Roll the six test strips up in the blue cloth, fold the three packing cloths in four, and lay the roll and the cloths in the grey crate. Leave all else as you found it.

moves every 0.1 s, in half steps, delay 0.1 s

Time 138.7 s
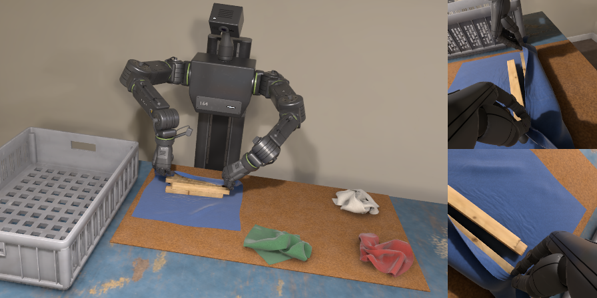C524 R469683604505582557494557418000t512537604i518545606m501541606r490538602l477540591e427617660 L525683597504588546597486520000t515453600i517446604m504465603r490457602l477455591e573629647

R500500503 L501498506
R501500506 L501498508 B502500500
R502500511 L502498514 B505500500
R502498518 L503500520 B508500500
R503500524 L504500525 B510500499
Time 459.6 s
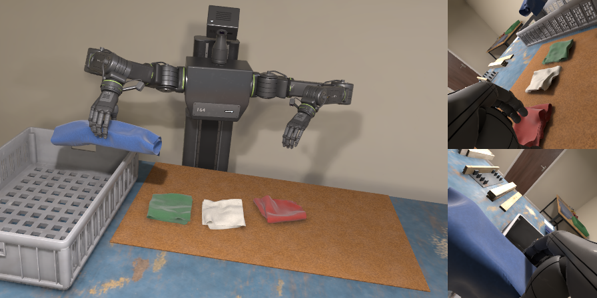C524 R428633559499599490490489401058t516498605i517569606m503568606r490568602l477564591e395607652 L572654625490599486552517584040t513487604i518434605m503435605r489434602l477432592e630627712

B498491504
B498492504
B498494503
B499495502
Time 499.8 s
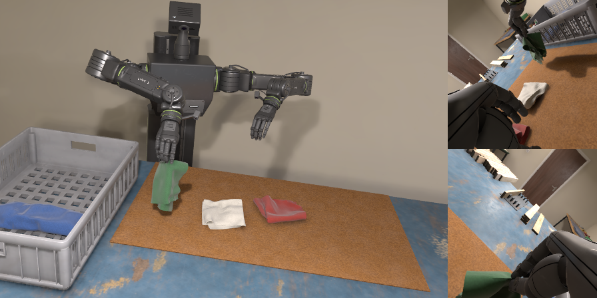C524 R475652561500598483503483402000t513532605i516542605m502539606r490539602l477540592e406602625 L544654636492598485541517590040t513487604i518434605m503435605r489434602l477432592e590628729

R488448504
R482432504496502499500
R480418503494502501500
R480410503e490464517
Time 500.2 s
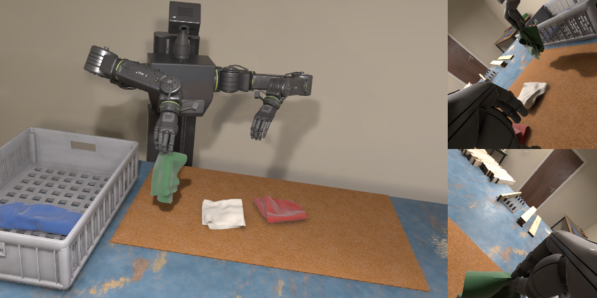C524 R473643562501598481502481402000t513532605i516542605m502539606r490539602l477540592e404599626 L544654636492598485541517590040t513487604i518434605m503435605r489434602l477432592e590628729

R479408502494500501500e492456521
R478408504496500499500e495448528
R472412505496502499500e491452530
R463416508496502499500
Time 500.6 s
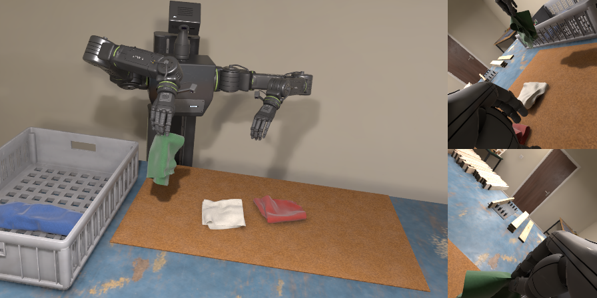C524 R470627562500598478502478402000t513532605i516542605m502539606r490539602l477540592e402592630 L544654636492599485541517590040t513487604i518434605m503435605r489434602l477432592e590627729

R446430511496504499500e466470527
R429448514497504500500e452470533
R418470515500504500500e441478532
R411484518500504500500e432490527
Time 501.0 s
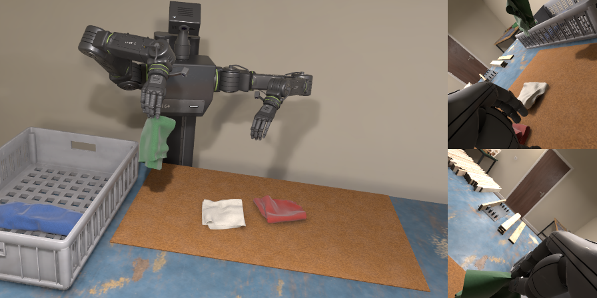C524 R461616563500597476500476403000t513532605i516542605m502539606r490539602l477540592e397586635 L544654636492598485541517590040t513487604i518434605m503435605r489434602l477432592e590628729

R408494519503504500500e427504524
R407500517502504501500e425510526
R407500517502504501500
R407500517502504501500
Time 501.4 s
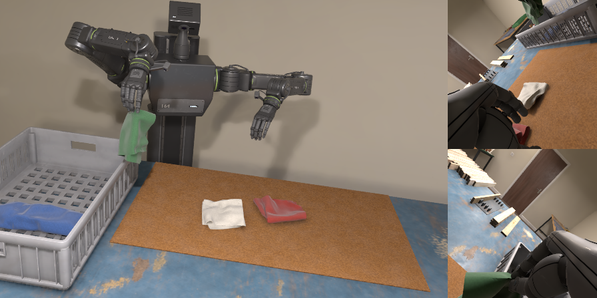C524 R446615566499597477498477403000t513532605i516542605m502539606r490539602l477540592e384585640 L544654636492598485541517590040t513487604i518434605m503435605r489434602l477432592e590627729

R407498520503504500500
R407498520503504500500
R408498519503504500500
R408500519502506501500e440526533
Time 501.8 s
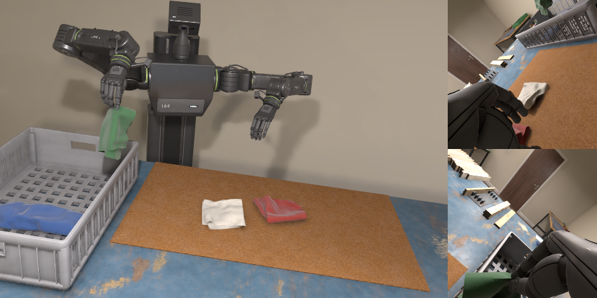C524 R430615569499597478495478403000t513532605i516542605m502539606r490539602l477540592e371589646 L544654636492598485541517590040t513487604i518434605m503435605r489434602l477432592e590627729

R412512521504504501500e444528534
R420524527507504500500
R439544530510502500500
R461562531513502499500
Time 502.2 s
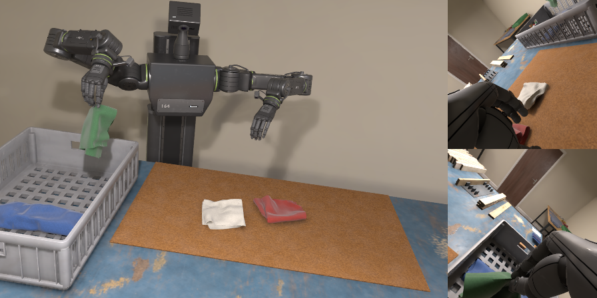C524 R415618573499598480493480402000t513532605i516542605m502539606r490539602l477540592e361594652 L543654636492598485541517590040t513487604i518434605m503435605r489434602l477432592e590628729

R481576531514502500500
R494584533517502500500
R501586533516500499500
R501586533516500499500e487524501
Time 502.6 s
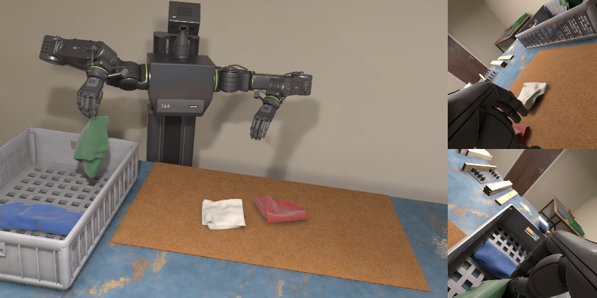C524 R412631578499599489492489401000t513532605i516543606m502539606r490539602l477540592e355601654 L543654636492599485541517590040t513487604i518434605m503435605r489434602l477432592e590628729

R501586530516500499500e490526497
R500586527517500500500
R502586518518500498500
R500588507521500498500
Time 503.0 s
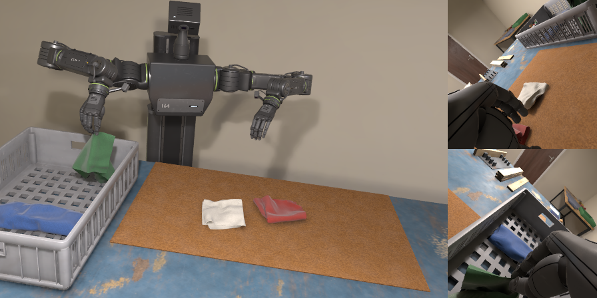C524 R412646584499600498492498400000t513532605i516543606m502539606r490539602l477540592e353606653 L543654636492599485541517590040t513487604i518434605m503435605r489434602l477432592e590627729

R498584486526500498500
R497580466528500498500i500485493
R495570448530500496500
R495562438528500498500
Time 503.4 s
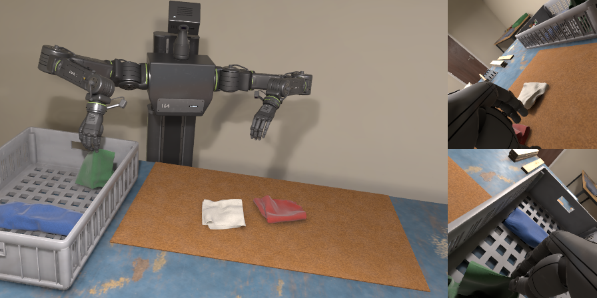C524 R412661581501599514492514401000t513533605i517543606m502539605r490539602l477540592e355609649 L543654636492599485541517590040t513487604i518434605m503435605r489434602l477432592e590627729

R495552435524500497500t502524489e558496446
R495544435518500498500e556504449
R496534443513500499500e547512457
R496528453510500500500e538524463
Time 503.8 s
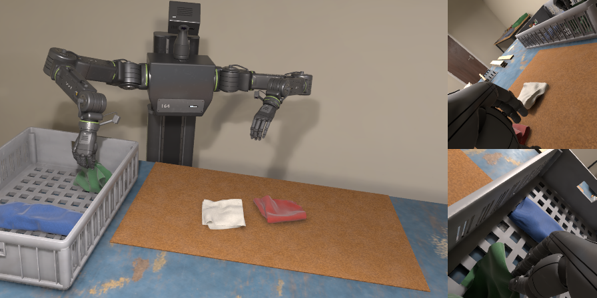C524 R411670570502596528492528404000t513533605i517543606m502538605r490539602l477540592e364609640 L543654636492599485541517590040t513487604i518434605m503435605r489434602l477432592e590627729

R497520466506500499500e527524472
R496514478504500498500
R496506488
R498502496500500500500
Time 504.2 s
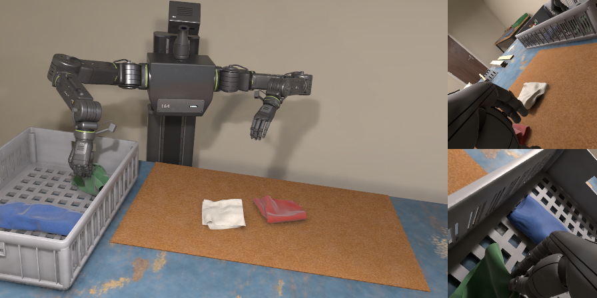C524 R411674564503595532493533406000t513533605i517543606m502538605r490539602l477540592e369612635 L543654636492599485541517590040t513487604i518434605m503435605r489434602l477432592e590627729

R500500500
hold
hold
hold
R499486504496500499500
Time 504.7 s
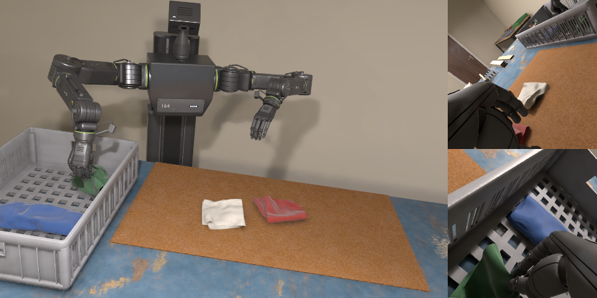C524 R411674564502595532493533406000t513533605i517543606m502538605r490539602l477540592e370613634 L544654636492599485541517590040t513487604i518434605m503435605r489434602l477432592e590627729

R499470509493500500500
R500448514487500501500
R501430520482500502500
R503414524476500503500
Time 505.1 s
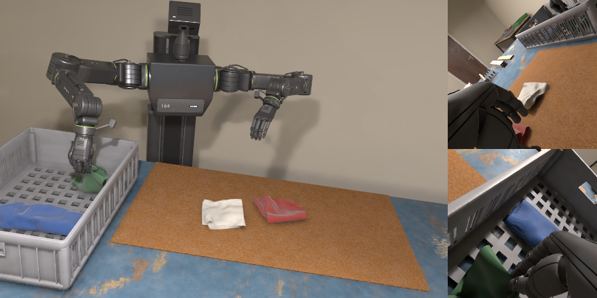C524 R411669565502596528493528404000t513533605i517543606m502538605r490539602l477540592e368611636 L543654636492599485541517590040t513487604i518434605m503435605r489434602l477432592e590627729

R502406526474500502500e470470535
R502402526474500502500
R502402526476500503500
R501404523476500503500
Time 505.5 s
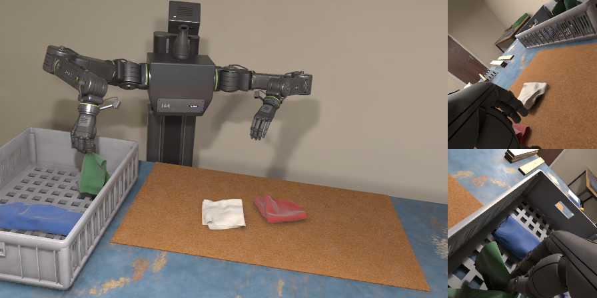C524 R411653568501599513492513401000t513533605i517543606m502538605r490539602l477540592e362607642 L543654636492599485541517590040t513487604i518434605m503435605r489434602l477432592e590627729

R502404518474500502500
R502402511474500502500e491476523
R501402506474500502500e496474519
R503402500473500503500e501472516
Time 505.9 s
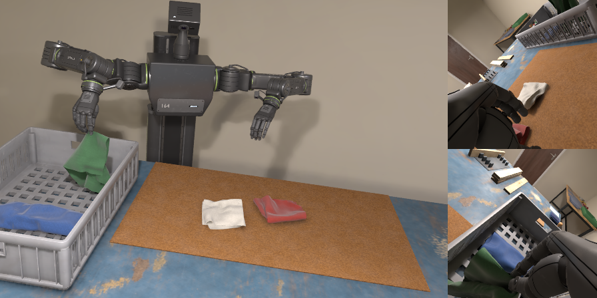C524 R411636570500600497492497400000t513533605i517543606m502538605r490539602l477540592e359604647 L543654636492599485541517590040t513487604i518434605m503435605r489434602l477432592e590627729

R503402495472500502500
R503402492472500502500
R501404491473500503500
R501404491473500503500
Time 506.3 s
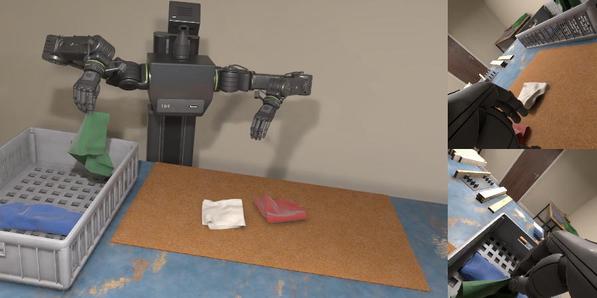C524 R412620569499598481492481402000t513533605i517543606m502538605r490539602l477540592e359599650 L543654636492599485541517590040t513487604i518434605m503435605r489434602l477432592e590627729

R501404491473500503500e510472507
R503404492473500500500e511472508
R504404491473500500500e514470508
R517410490474500502500
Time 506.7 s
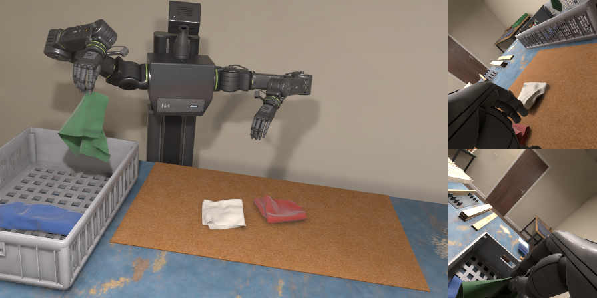C524 R412603566497594466493466406000t513533605i517543606m502538605r490539602l477540592e361595651 L543654636492599485541517590040t513487604i518434605m503435605r489434602l477432592e590627729

R535418488476500503500
R560442488482500502500
R579464489
R591484489494500501500
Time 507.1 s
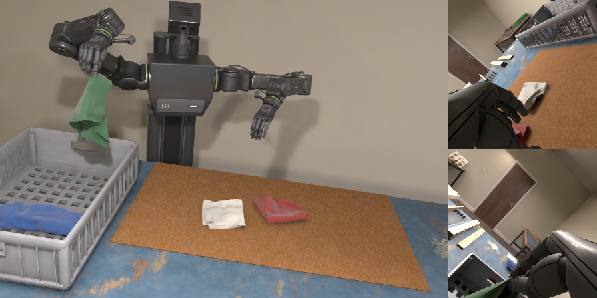C524 R419590564496589455493454411000t513533605i517543606m502538605r490539602l477540592e366589650 L543654636492599485541517590040t513487604i518434605m503435605r489434602l477432592e590627729

R596494489e571458479
R597498491e576454485
R596498492498500499500e580458488
R595498494
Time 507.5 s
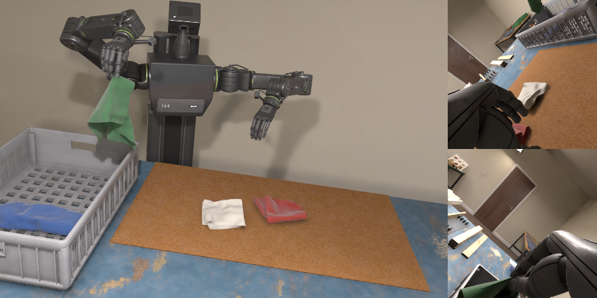C524 R436589561496588454493453412000t513533605i517543606m502538605r490539602l477540592e378583646 L544654636492599485541517590040t513487604i518434605m503435605r489434602l477432592e590627729

R595498491
R595500491
R595500491
R595504491e589494482
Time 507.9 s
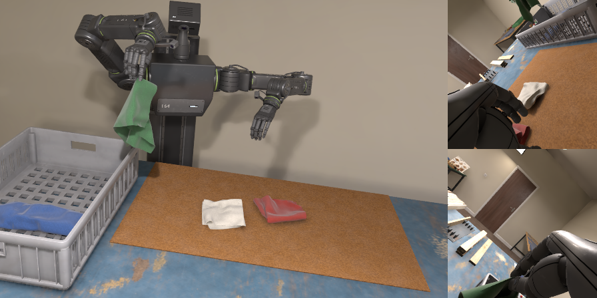C524 R452589559496588454493453412000t513533605i517543606m502538605r490539602l477540592e392579643 L544654636492599485541517590040t513487604i518434605m503435605r489434602l477432592e590627729

R590510490e589498485
R577530488503500500500
R559554486506500499500
R535576485508500499500
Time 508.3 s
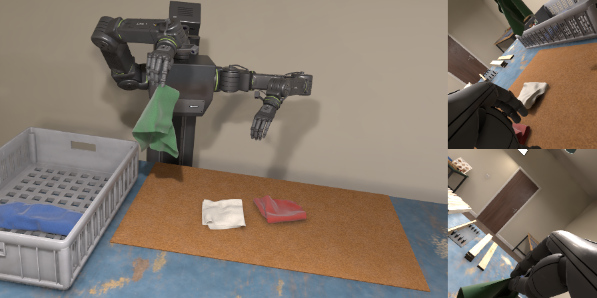C524 R468592557496589454493454411000t513533605i517543606m502538605r490539602l477540592e406578640 L544654636492598485541517590040t513487604i518434605m503435605r489434602l477432592e590627729

R513588485508500499500
R499592487510498497500
R494590488511500498500e496530478
R495586489510500500500e498526482
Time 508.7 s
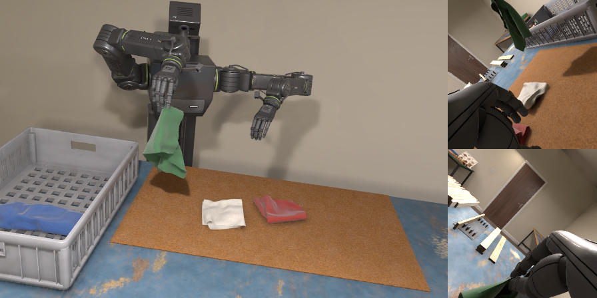C524 R471607554497591459493459409000t513533605i517543606m502538605r490539602l477540592e410583635 L544654636492598485541517590040t513487604i518434605m503435605r489434602l477432592e590627729

R497578490508500499500
R497564493507500500500
R496552495506500499500
R496538495
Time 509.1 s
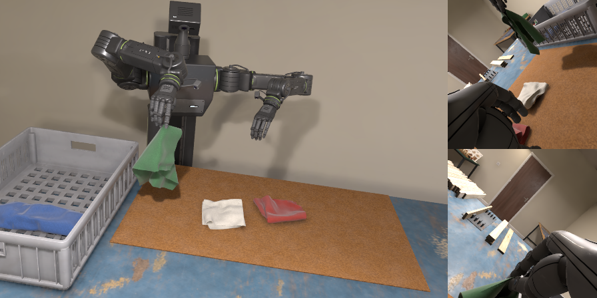C524 R471620553497593464492464407000t513533605i517543606m502538605r490539602l477540592e409588632 L544654636492598485541517590040t513487604i518434605m503435605r489434602l477432592e590627729

R497528498503500500500
hold
hold
hold
